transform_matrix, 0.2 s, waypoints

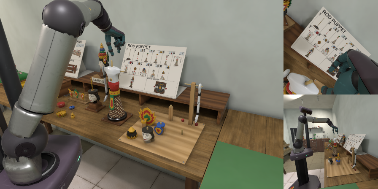R 215 551 379, 7 1 -100, 41 91 4, 22, tips 15 21 124, 15 73 125, 7 43 74, -10 40 66, -21 40 59. Base. Camera 446 -421 592, -10 90 -42, 99 9 -4
matrix: -0.908 0.412 0.072 0.215 0.414 0.910 0.011 0.551 -0.061 0.039 -0.997 0.379; gripper: 0.022; thumb: 0.015 0.021 0.124; index: 0.015 0.073 0.125; middle: 0.007 0.043 0.074; ring: -0.010 0.040 0.066; little: -0.021 0.040 0.059
base: 0.000 0.000 0.000

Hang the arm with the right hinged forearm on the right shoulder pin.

matrix: -0.906 0.411 0.104 0.279 0.413 0.911 -0.005 0.532 -0.097 0.038 -0.995 0.392; index: 0.015 0.072 0.125; little: -0.022 0.040 0.059
